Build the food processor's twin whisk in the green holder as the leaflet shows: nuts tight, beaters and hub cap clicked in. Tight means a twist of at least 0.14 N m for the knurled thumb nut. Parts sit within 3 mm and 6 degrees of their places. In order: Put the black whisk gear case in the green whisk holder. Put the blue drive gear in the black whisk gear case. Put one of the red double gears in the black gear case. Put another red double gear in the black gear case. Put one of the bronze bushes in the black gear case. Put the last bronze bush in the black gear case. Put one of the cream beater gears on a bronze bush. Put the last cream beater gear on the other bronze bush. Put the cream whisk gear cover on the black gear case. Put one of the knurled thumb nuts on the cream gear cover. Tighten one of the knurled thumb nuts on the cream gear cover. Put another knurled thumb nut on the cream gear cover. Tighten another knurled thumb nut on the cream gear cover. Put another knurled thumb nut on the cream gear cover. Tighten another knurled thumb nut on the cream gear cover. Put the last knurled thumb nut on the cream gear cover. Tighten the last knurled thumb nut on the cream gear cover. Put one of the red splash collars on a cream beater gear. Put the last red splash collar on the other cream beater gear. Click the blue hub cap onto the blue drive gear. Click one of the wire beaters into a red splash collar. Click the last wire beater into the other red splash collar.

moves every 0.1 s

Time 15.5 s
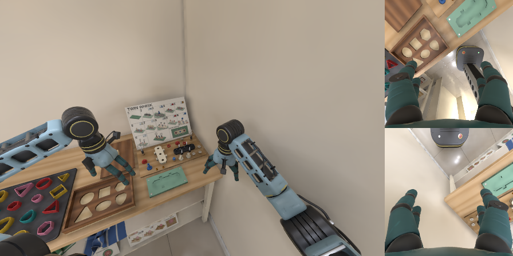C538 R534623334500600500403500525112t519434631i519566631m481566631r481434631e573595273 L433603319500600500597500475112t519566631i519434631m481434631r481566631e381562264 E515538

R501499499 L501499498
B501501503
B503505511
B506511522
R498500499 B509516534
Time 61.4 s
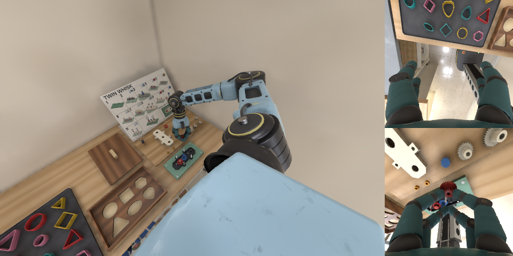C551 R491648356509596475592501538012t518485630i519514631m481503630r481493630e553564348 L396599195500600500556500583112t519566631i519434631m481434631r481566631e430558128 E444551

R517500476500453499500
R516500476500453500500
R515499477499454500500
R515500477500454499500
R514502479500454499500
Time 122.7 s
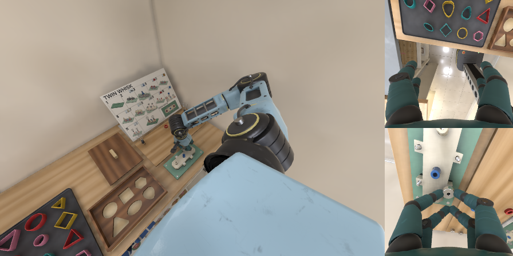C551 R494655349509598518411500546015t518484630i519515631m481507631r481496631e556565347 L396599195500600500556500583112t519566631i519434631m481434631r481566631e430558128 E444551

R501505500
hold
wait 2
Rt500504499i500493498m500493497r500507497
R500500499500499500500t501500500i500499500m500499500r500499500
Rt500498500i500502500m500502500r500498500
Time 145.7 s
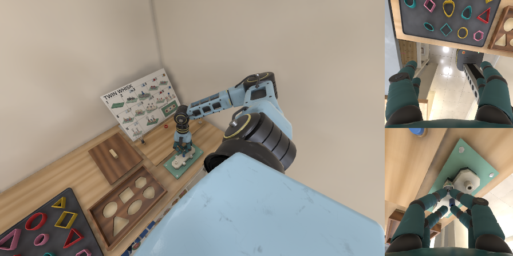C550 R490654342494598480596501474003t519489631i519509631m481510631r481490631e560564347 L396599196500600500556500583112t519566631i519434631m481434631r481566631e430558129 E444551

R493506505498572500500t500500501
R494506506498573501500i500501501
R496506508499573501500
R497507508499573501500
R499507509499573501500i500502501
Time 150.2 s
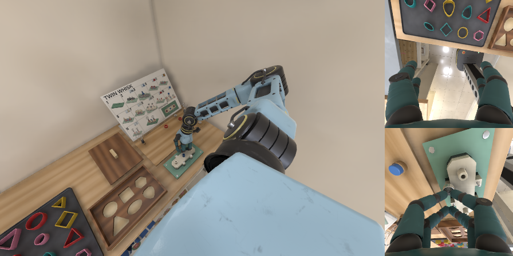C550 R488654345474596486553502416004t516490630i519510628m481505629r481495629e564559346 L396599196500600500556500583112t519566631i519434631m481434631r481566631e430558130 E444551

hold
Rm500481489
hold
hold
R501505500t502513495i500482493m500484491r500516491
R501499500t502503498i500494498m500497497r500503497
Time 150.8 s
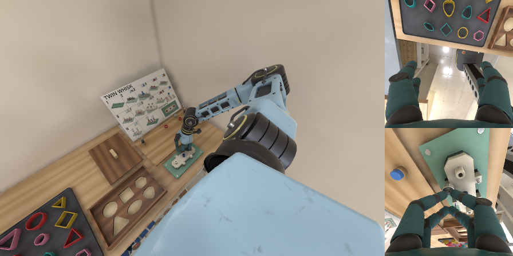C550 R488654344474596487548501412004t515490630i519510629m481506629r481495629e565558345 L396599196500600500556500583112t519566631i519434631m481434631r481566631e430558129 E444551

R501491501t502491501i500508502m500512501r500487501
R501483502498501501500t503487501i500514502m500518502r500482502
R503480504499494501500t502487501i500515502
R507483507500484500500i500509501
R512490515500470500500t501498500
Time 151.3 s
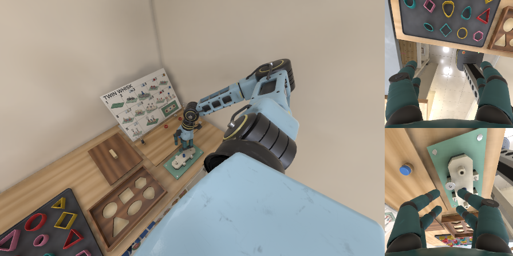C551 R490648346475595483557500418031t518476631i519523631m481523631r481478631e566553344 L396599195500600500556500583112t519566631i519434631m481434631r481566631e430558129 E444551

R516495524499459500500i500501500
R519499530499452500500
R521500533499448500500
R522499534499446500500
R523499534500446500500
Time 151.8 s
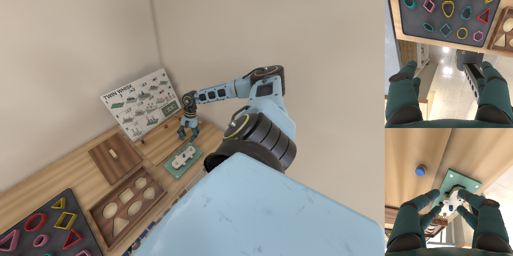C551 R498647359493595469597500478031t519476631i519524631m481524631r481477631e563558345 L396599195500600500556500583112t519566631i519434631m481434631r481566631e430558128 E444551

R523499535500446500500
R523500536500446500500
R523500538500446499500
R523500538501446499500e482511505
R522500539501446499500
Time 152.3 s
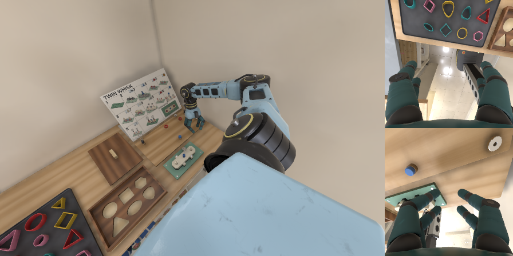C551 R508647373515595471588501548031t519476631i519524631m481524631r481477631e556566347 L396599195500600500556500583112t519566631i519434631m481434631r481566631e430558128 E444551

R521499540501446499500
R521499541501446499500
R520499542501446499500
R520500542501446499500
R518501541502447499500
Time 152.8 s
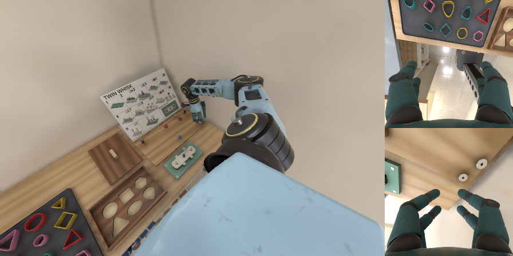C551 R518647393531595493518502598031t519476631i519524631m481524631r481477631e552567348 L396599195500600500556500583112t519566631i519434631m481434631r481566631e430558128 E444551

R513506534502453499500
R509512524502461499500
R505518513501474500500
R503520506501486500500
R501514502501494500500
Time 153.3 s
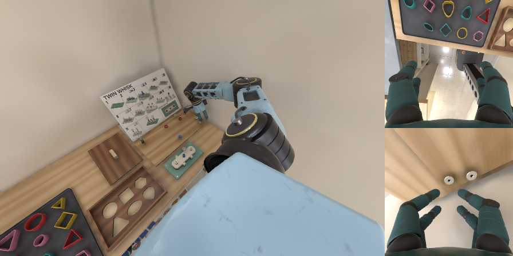C551 R521653402532595507474501597031t519476631i519524631m481524631r481477631e551569348 L396599195500600500556500583112t519566631i519434631m481434631r481566631e430558128 E444551

hold
hold
hold
hold
R501506499
R500512498501500501500
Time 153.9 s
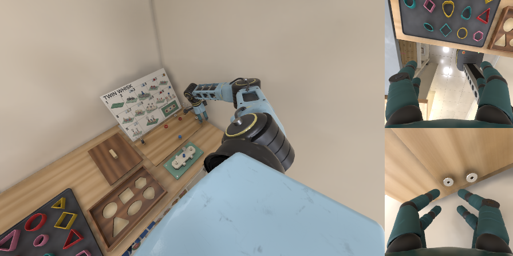C551 R520655402532594509473500596031t519476631i519524631m481524631r481477631e551570347 L396599195500600500556500583112t519566631i519434631m481434631r481566631e430558128 E444551

R500518498
R500519498
R501516499
R500512499
hold
